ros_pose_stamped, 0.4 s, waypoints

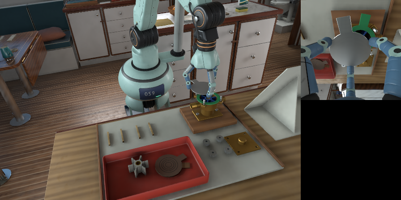R 445 112 164, -1 0 -100, 51 86 -1, 82, tips 0 -51 147, 43 24 147, -41 23 146. Base. Camera 1074 -208 593, -81 15 -56, 24 97 -8
pose: {position: {x: 0.4451, y: 0.1120, z: 0.1637}, orientation: {x: -0.267, y: -0.964, z: 0.002, w: 0.003}}
gripper: {position: 0.0822}
thumb: {thumb_x: 0.0000, thumb_y: -0.0509, thumb_z: 0.1467}
index: {index_x: 0.0427, index_y: 0.0243, index_z: 0.1465}
middle: {middle_x: -0.0414, middle_y: 0.0228, middle_z: 0.1464}
base: {forward: 0.0000, left: 0.0000, turn_left: 0.000}

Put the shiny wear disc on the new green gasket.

pose: {position: {x: 0.4454, y: 0.1365, z: 0.1446}, orientation: {x: -0.264, y: -0.965, z: -0.001, w: 0.001}}
gripper: {position: 0.0673}
thumb: {thumb_x: 0.0000, thumb_y: -0.0445, thumb_z: 0.1460}
index: {index_x: 0.0326, index_y: 0.0185, index_z: 0.1453}
middle: {middle_x: -0.0331, middle_y: 0.0189, middle_z: 0.1454}
base: {forward: 0.0000, left: 0.0001, turn_left: 0.000}
